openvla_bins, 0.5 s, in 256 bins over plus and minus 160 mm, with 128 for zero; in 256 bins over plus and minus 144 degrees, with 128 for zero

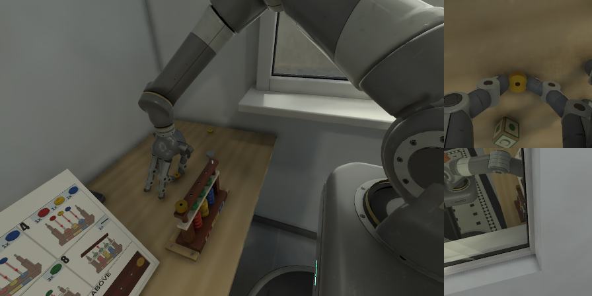R -165 91 717, 5 81 59, -60 50 -63, 21, tips 0 -24 176, 30 94 176, 0 21 177, -30 104 173. Base. Camera 511, -5 -81 -59

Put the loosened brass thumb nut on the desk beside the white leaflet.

127 125 126 128 128 128 45 128 119 130 128 128 128 128 141 132 128 126 130 128 128 128
